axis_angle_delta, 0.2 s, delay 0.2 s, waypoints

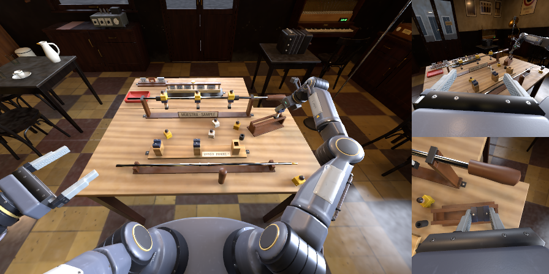R 713 -426 133, 43 18 -88, 37 -93 0, 39. L 248 338 332, 85 -52 -12, -53 -84 -14, 110. Base. Head 0 50. Camera 49 -1 675, 64 0 -77, 0 -100 0

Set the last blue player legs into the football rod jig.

right position: 0.0 0.1 1.7; rotation: -0.17 -0.81 0.56 0.1; gripper: 2.9
left position: 0.0 0.0 0.0; rotation: -0.48 -0.88 0.03 0.1
base: 0.0 0.0 0.0
